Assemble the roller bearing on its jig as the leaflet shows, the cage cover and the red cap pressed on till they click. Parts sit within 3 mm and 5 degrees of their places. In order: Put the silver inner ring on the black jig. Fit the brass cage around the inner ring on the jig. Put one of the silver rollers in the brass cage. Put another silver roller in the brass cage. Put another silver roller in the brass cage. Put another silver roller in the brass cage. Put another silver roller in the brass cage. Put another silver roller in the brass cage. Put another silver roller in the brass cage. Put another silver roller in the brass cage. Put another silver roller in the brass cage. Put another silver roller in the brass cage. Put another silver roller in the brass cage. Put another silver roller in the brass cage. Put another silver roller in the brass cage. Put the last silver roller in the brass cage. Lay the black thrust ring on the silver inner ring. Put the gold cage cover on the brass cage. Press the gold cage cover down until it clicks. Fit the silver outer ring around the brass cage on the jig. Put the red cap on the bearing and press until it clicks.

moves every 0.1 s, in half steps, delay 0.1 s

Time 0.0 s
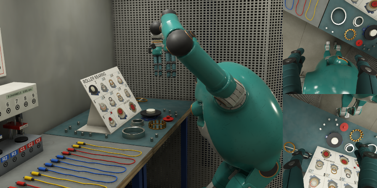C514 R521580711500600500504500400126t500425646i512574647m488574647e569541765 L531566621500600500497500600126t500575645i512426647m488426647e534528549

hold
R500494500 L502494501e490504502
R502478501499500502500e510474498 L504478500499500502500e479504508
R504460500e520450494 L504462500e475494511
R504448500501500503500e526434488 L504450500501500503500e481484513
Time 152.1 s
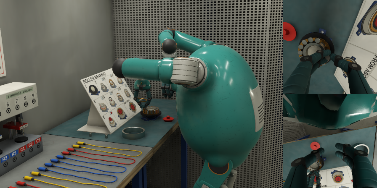C514 R534600660500600500450499413028t500477646i512522647m488522647e538534735 L500627704500600500401500514001t500508645i512494645m488487646e478562633

hold
Lt500494497m500508497
Lt500498499m500503499
L500498500t500501500i500499500m500499500
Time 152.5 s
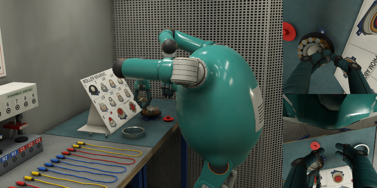C514 R534600660500600500450499413028t500477646i512522647m488522647e538534735 L500627704500600500401500514001t500509645i512494645m488486646e478562633

Lt500502500i500498500m500498500
Lt500503500i500496500m500497500
Lt500504500i500495500m500496500
Lt500508500i500489501m500493500
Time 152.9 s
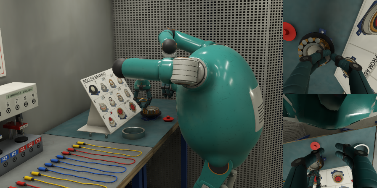C514 R534600660500600500450499413028t500477646i512522647m488522647e538534735 L500627704500600500401500514006t500511645i512492645m488483647e478562633

Lm500496500
Li500494501m500501500
hold
Lm500503500
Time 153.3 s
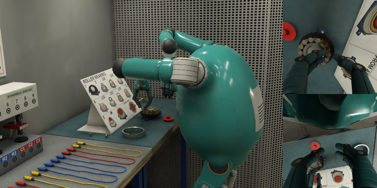C514 R534600660500600500450499413028t500477646i512522647m488522647e538534735 L500627704500600500401500514019t500518645i512483646m488480647e478562633

hold
hold
L500490500
L498482495
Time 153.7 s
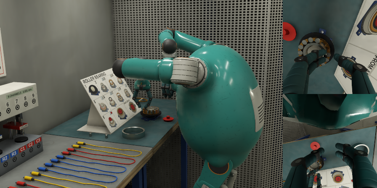C514 R534600660500600500450499413028t500477646i512522647m488522647e538534735 L500626704500600500401500514019t500518645i512483646m488482647e478562633

L488478474
L475482449499502502500
L466492427500506500500
L459502413500506500500
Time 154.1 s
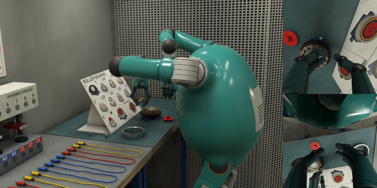C514 R534600660500600499450499413028t500477646i512522647m488522647e538534735 L495623694500600500401500516019t500518645i512483646m488482647e471559623

L456506409500504500500
L456508409498504499500
L456508409498504499500
L458508410498504499500
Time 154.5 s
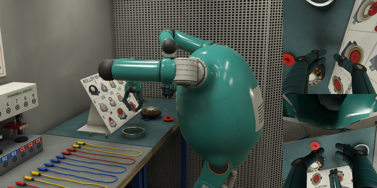C514 R534600660500600499450499413028t500477646i512522647m488522647e538534735 L486624674500600501402500520019t500518645i512483646m488482647e463559603

L458508410498504499500
L456510409500506500500
L456510409500506500500
L456508409498504499500
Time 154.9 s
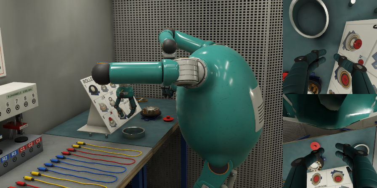C514 R534600660500600499450499413028t500477646i512522647m488522647e538534735 L476626654500600501403500523019t500518645i512483646m488482647e461559581

L454508410497504501500e509484409
L449508415499504502500e515484415
L437510427500504500500e517490426
L425510443498504499500
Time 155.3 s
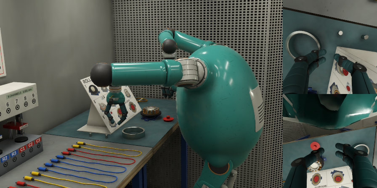C514 R534600660499600500450499413028t500477646i512522647m488522647e538534735 L464628636499600501404499526019t500518645i512483646m488482647e464556562

L414512471498504499500
L409508502500506500500
L417508517
L434510518499504502500
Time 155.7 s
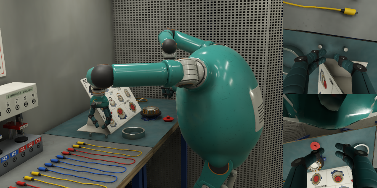C514 R534600660500600500450499413028t500477646i512522647m488522647e538535735 L446630634500600500405500530019t500518645i512483646m488482647e464558562

L454512514
L469512510
L485508504
hold
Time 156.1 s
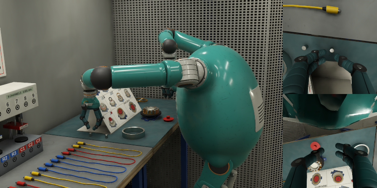C514 R534600660500600500450499413028t500477646i512522647m488522647e538535735 L438633636500600500405500531019t500518645i512483646m488482647e463560567

L500500500
hold
L498502499
L492510490
L487518481
